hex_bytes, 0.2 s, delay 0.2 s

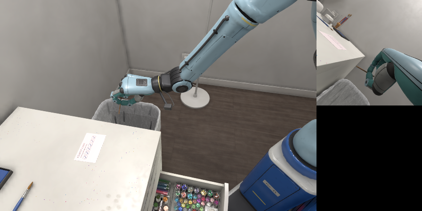R -170 551 502, -62 78 8, -78 -62 -10, 0, tips 21 47 128, 22 62 129, 8 53 75, -12 51 67, -26 49 60. Camera 1336, -2 75 66, 100 3 0

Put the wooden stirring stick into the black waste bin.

7446839AC838839843FFF800800800800800800800800800800800800800800800
